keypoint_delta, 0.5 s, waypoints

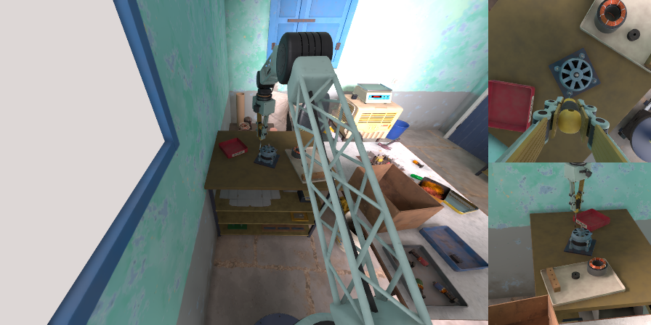R 113 601 969, 0 100 0, 53 0 -85, 29. Base. Camera 837, 0 66 75, 100 0 0

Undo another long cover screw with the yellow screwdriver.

R495497513531501477469501521 B500500500
